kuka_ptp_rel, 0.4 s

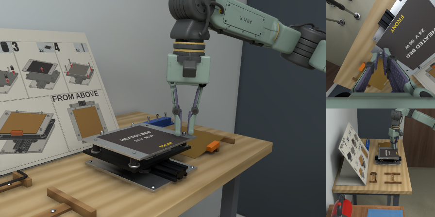R joints -9 105 -77 100 -72 100 -52, 460 427 83, 0 0 -100, 28 96 0, 13. Torso joints 583. Base. Camera -159 628 259, 95 -24 -21, -23 -97 5

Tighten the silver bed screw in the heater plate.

PTP_REL {A1 -0.95, A2 -0.77, A3 0.29, A4 -0.78, A5 -0.87, A6 0.53, A7 -51.15}
